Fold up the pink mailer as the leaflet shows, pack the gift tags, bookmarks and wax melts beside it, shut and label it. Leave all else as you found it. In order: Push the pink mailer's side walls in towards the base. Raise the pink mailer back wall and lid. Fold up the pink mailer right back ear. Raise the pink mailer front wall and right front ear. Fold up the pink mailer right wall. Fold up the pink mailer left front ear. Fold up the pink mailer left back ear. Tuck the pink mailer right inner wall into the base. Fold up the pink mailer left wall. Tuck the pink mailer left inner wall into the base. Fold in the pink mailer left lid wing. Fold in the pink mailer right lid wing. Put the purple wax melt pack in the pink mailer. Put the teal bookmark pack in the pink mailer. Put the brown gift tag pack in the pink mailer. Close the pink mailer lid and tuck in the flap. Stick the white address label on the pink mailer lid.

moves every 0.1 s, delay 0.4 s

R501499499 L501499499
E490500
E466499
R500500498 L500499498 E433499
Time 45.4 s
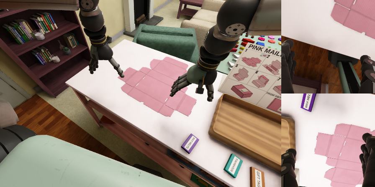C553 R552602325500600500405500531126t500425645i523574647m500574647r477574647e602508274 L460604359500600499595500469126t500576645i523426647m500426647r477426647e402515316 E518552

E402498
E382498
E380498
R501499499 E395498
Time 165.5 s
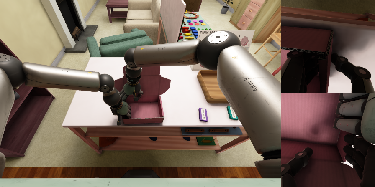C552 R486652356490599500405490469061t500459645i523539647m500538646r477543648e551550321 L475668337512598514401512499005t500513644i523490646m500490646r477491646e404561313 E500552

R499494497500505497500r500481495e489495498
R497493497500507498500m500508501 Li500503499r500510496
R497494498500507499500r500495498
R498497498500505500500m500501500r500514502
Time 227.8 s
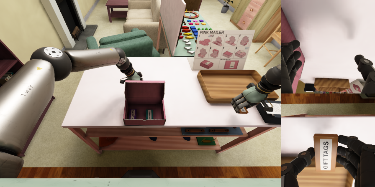C552 R632643336500600501400500493040t500466645i523526646m500524646r477521646e639550266 L503659382546589499502500600109t500564645i523437647m500437647r477437647e434561320 E500552

R449499493e492496518
R449498493e488494522
R449498493e484489526
R450498493e484489526
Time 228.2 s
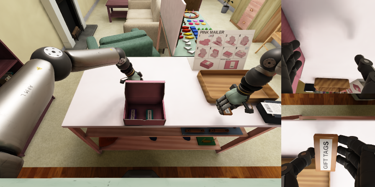C552 R610643334500600500400500492040t500466645i523526646m500524646r477521646e637550270 L503659382546589499502500600109t500564645i523437647m500437647r477437647e434561320 E500552

R450498493e481494528
R450499492500499501500e479498528
R449499493e475498530
R448499493
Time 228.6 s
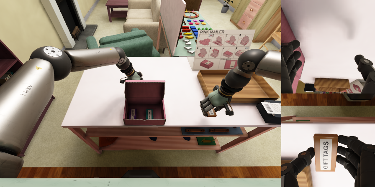C552 R588643331500600500400500492040t500466645i523526646m500524646r477521646e632547279 L503658382546589499502500600109t500564645i523437647m500437647r477437647e434560320 E500552

R451498494
R460499494
R471499495e479494517
R485499497
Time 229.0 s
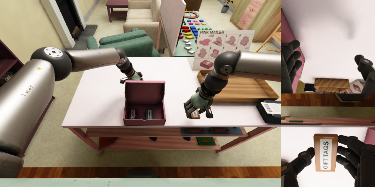C552 R566643328500600500400500491040t500466645i523526646m500524646r477521646e623545291 L503659382546589499502500600109t500564645i523437647m500437647r477437647e434561320 E500552

hold
hold
hold
hold
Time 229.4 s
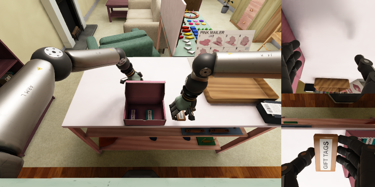C552 R549643326500600500400499491040t500466645i523526646m500524646r477521646e613544301 L503659381547589499502500600109t500564645i523437647m500437647r477437647e435561320 E500552

hold
hold
R500499499
hold
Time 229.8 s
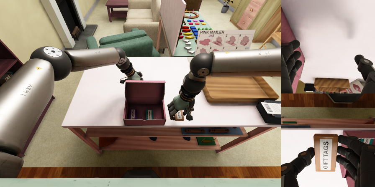C552 R548643326499600500400499491040t500466645i523526646m500524646r477521646e611543302 L503658382546589499502500600109t500564645i523437647m500437647r477437647e434560320 E500552

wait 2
R489500501
R476501504501500500500
R463503507502500499500
R453504508502500499500
R448505509502500500500e452503525
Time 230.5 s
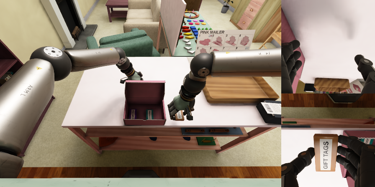C552 R548643326499600500400499491040t500466645i523526646m500524646r477521646e612543302 L503658382546589499502500600109t500564645i523437647m500437647r477437647e434560320 E500552

R451506510502500500500
R456512512502500500500
R465519512
R479526508
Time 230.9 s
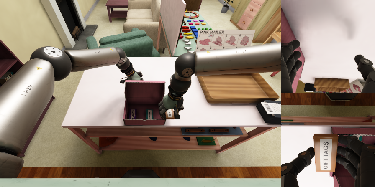C552 R534644329500600502400500491040t500466645i523526646m500524646r477521646e599545310 L503658382546589499502500600109t500564645i523437647m500437647r477437647e434560320 E500552

R492529503
R499528500
R501523499
R500515498e498509500
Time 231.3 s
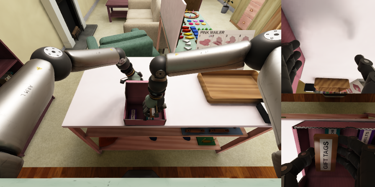C552 R515650334500600503400501491040t500466645i523526646m500524646r477521646e580549318 L503659381547588499502500600109t500564645i523437647m500437647r477437647e435561320 E500552

R500508499e498502500
R500503499
hold
hold
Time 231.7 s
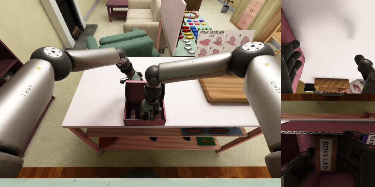C552 R513662335500600503400500491040t500466645i523526646m500524646r477521646e576557319 L503659381547589499502500600109t500564645i523437647m500437647r477437647e434560320 E500552

hold
Rt500510498i500495499m500495499r500495499
Rt500503500i500498500m500498500r500498500
Rt500499500i500501500m500501500r500501500
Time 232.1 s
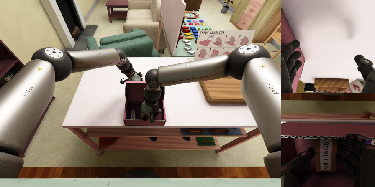C552 R513666335500600504400500491040t500466645i523526646m500524646r477521646e576558319 L503659381547589499502500600109t500564645i523437647m500437647r477437647e435561320 E500552

hold
Rt500499500i500501500m500501500r500501500
Ri500501500m500501500r500501500
Rt500497500i500503500m500503500r500503500
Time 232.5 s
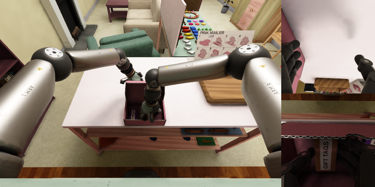C552 R513665335500600504400500491041t500465645i523527647m500524646r477522646e576558319 L503659381547588499502500600109t500564645i523437647m500437647r477437647e435561320 E500552

Rt500494500i500508500m500508500r500508500
Ri500507500m500509500r500511500
Rt500497500r500510500
Rt500501500
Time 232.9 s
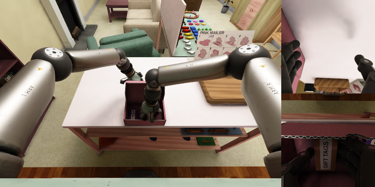C552 R513665335500600504400500491044t500464645i523528647m500526646r477523646e576558319 L503659381547589499502500600109t500564645i523437647m500437647r477437647e435561320 E500552

Rm500502500
Rt500503500
hold
Rt500502500
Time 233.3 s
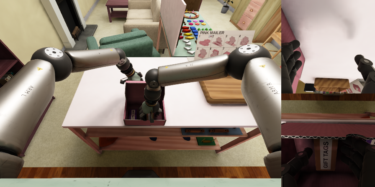C552 R513665335500600504400500491057t500459645i523535647m500534646r477533646e576558319 L503659381547589499502500600109t500564645i523437647m500437647r477437647e435561320 E500552

hold
R500498499
R500496499
R500491499
R500478496
R500465493500499500500
R500457489500497500500
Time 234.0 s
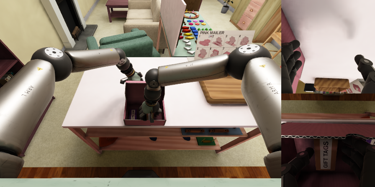C552 R513665335500600504400500491055t500462645i523535647m500535646r477535646e576558319 L503659381547589499502500600109t500564645i523437647m500437647r477437647e435561320 E500552

R500454485500494500500e505465496
R500456487500486499500e501458495
R501460491500478499500e500461493
R500463494500474499500
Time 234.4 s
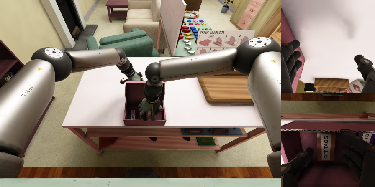C552 R513657334500600504400500491055t500462645i523535647m500535646r477535646e578553318 L503659381547588499502500600109t500564645i523437647m500437647r477437647e435561320 E500552

R501463495500472499500
R501463495501472499500
R500464495501472499500
R498464499500472498500e497467488
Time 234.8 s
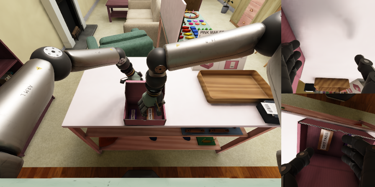C552 R513635329500600504406501466055t500462645i523535647m500535646r477535646e580536316 L503658382547588499502500600109t500564645i523437647m500437647r477437647e435560320 E500552

R497463505500472498500e492461485
R494463511500473499500e491469487
R493463517500473499500e490476489
R493469523500475499500
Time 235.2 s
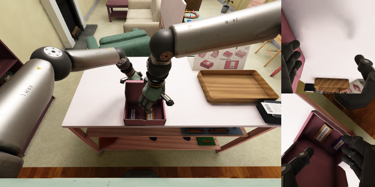C552 R513619327499600505429503430055t500462645i523535647m500535646r477535646e582524312 L503658381547589499502500600109t500564645i523437647m500437647r477437647e434560320 E500552

R493478530500478499500
R494490539500483499500 L501499497
R495501547501487499500 L502499496
R495505550501489499500 L503499495
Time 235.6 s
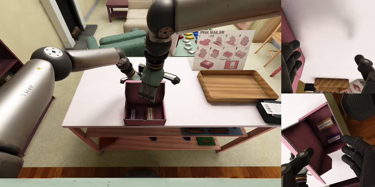C552 R511604334499600505463505407055t500462645i523535647m500535646r477535646e579510306 L503659382547588499502500600109t500564645i523437647m500437647r477437647e435560320 E500552

R495505550501489499500 L505499493500499500500
R496504540501491500500 L505499493
R497503527501493500500 L503498495
R499501513 L502498496
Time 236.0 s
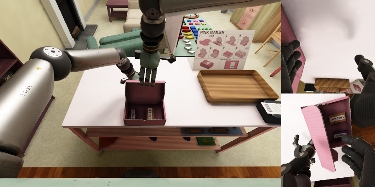C552 R509600349500600505484505401055t500462645i523535647m500535646r477535646e570508307 L504659381547589499502500600109t500564645i523437647m500437647r477437647e434560320 E500552

hold
Lr500499500
hold
hold
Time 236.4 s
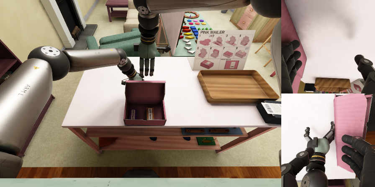C552 R507602367500600505498505400055t500462645i523535647m500535646r477535646e558512309 L505659379547589499501500600109t500564645i523437647m500437647r477438647e434560319 E500552

hold
hold
R501500498 L501499498
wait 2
Lr500500499
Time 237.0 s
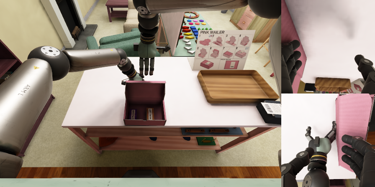C552 R507602368500600505499505400055t500462645i523535647m500535646r477535646e557513310 L506658379547588499502500600109t500564645i523437647m500437647r477437647e433560320 E500552

hold
R500502495
R500507488
R500510479 Lr500498500
R500512469
R500513463
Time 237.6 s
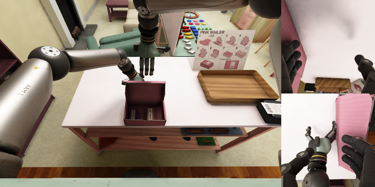C552 R507602368500600505498505400055t500462645i523535647m500535646r477535646e558513310 L506658378547588499502500600109t500564645i523437647m500437647r477438647e434560320 E500552

R500512462
R500514462i500501500
R500519465500500500500 Lr500501500
R499523466
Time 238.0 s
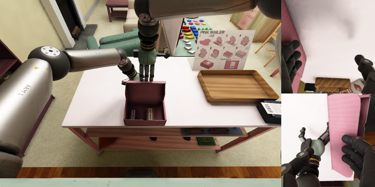C552 R507607360500600506498506400055t500462645i523535647m500535646r477535646e563513310 L506658378547588499502500600109t500564645i523437647m500437647r477437647e434560320 E500552

R500524467501500500500m500501500
R500524472504500500500
R499525478508500500500e496507504
R499524488511500500500t500501500i500501500e492508505
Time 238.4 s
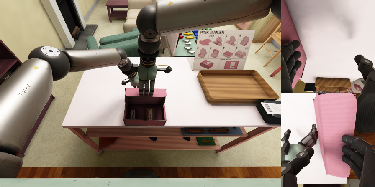C552 R506614344500600506499506400055t500462645i523535646m500535646r477535646e570515311 L506658379547588499502500600109t500564645i523437647m500437647r477437647e433560320 E500552

R500522498512500500500e490509505
R500520505512500500500t500505500i500498500m500497500r500497500e489510505
R500518510512500500500t500511498i500494499m500494499r500494499e489513506
R500516508509500500500t500518497i500490499m500490499r500490499e490513506
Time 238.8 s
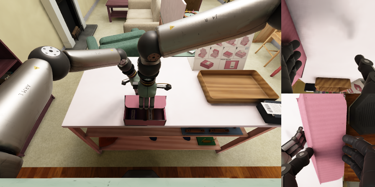C552 R506625333500599512498512401057t500461645i523536646m500536646r477536647e571519312 L506658379547589499502500600109t500564645i523437647m500437647r477437647e433560320 E500552

R501518503t500514497i500491499m500492499r500492499
R500520498t500511498i500493499
R500521496t500504500i500494500m500494500r500495500
R501519494497500500500t500499501i500497500m500497500r500497500 L498497500i500499499
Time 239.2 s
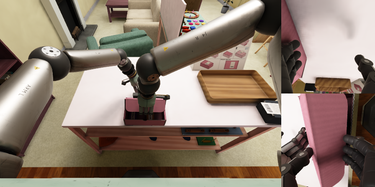C552 R506632334500596528499528404058t500462645i523537646m500537647r477537647e567523315 L506659379547589499502500600109t500564645i523437647m500437647r477437647e434560320 E500552

R501515493494500500500t500498502 L495493502501500501500
R501510493490500500500t500497502m500499500r500499500 L489487505502500502500
R501505493486500500500t500498501i500499500 L484482506503500503500
R500502495483500500500r500499500 L479478506504500504500
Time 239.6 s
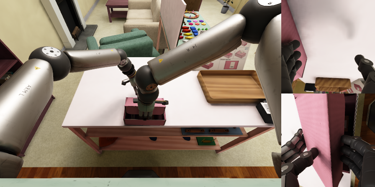C552 R506641334500594534498534406042t500473643i523532646m500532646r477531646e564529317 L506659379547589499502500600109t500564645i523438647m500437647r477437647e434560320 E500552

R500502496482500500500t500498500i500502500m500502500r500502500 L476479502503500505500
R500504497481500500500t500494500i500505500m500505500r500505500 L473479500503499505500
R500506497482500500500t500494500 L473480498503499505500
R500508498485500500500t500494500e495512503 L473480498503500505500
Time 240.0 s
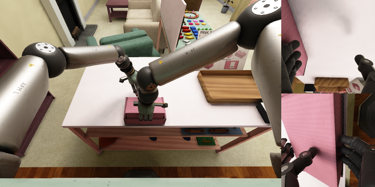C552 R506646331500598521498521402045t500468645i523530646m500531646r477531646e566532317 L501654381544590502502497600109t500564645i523437647m500437647r477437647e431556320 E500552

R500509499490500501500e494509502 L474480499503500505500
R501509499493500501500 L475482499503500504500
R501506499496500500500 L482486498502500503500
R501506498t500498501 L489491499501500503500
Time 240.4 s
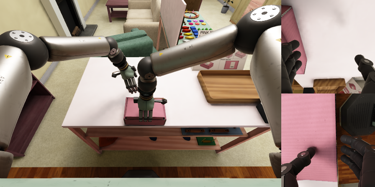C552 R506648329500600494499494400052t500464645i523533646m500534646r477534646e567536318 L490646382538592507501492600109t500564645i523437646m500437647r477437647e423548318 E500552

L495496499
R501506498t500498502
L501500500
hold
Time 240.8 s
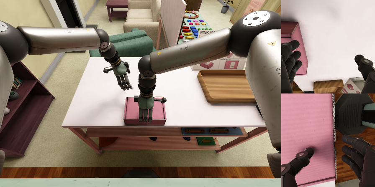C552 R506650329499599484498484401055t500462644i523535646m500535646r477535646e566538319 L480638382532594511502488599109t500564645i523437646m500437647r477437647e416541316 E500552

Rt500497502
hold
hold
hold
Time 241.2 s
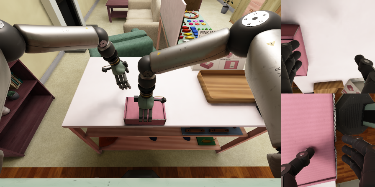C552 R506650330499599485498485401054t500463644i523535646m500535646r477535646e566538319 L479637382531595511502488599109t500564645i523437646m500437647r477437647e416540316 E500552

hold
L501499500
Rt500496501
hold
Rt500496501
R501505497t500500501i500499500m500499500r500499500 Lt500499500i500502500m500501500r500502500
R501500497t500505500i500495500m500495500r500495500 Lt500495500i500506500m500504500r500506500
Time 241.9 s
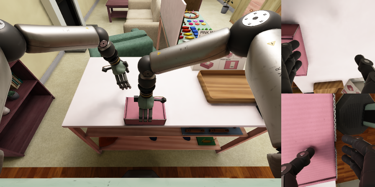C552 R506650330499599485498485401054t500464645i523535646m500535646r477535646e566538319 L479637382531595511502488599109t500564645i523437646m500437647r477437647e416540316 E500552

R502492498497501501500t500509500i500492500m500492500r500492500 Lt500492500i500509500m500508500r500509500
R507482499497508505500t500512500i500489500m500489500r500489500 L500499499t500489500i500511500m500510500r500511500
R514474500497516510500t500508499i500497500m500496500r500496500 Li500512500m500511500r500511500
R522475500496524515500t500501500m500500501r500499500 Lt500493500i500512500m500511500r500512500
R527481501495530518500t500501500i500499500m500499500r500499500 Lt500495499i500512500m500511499r500512500
R531490503493533518500t500503500i500499500 Lt500494499i500512500m500511499r500512500
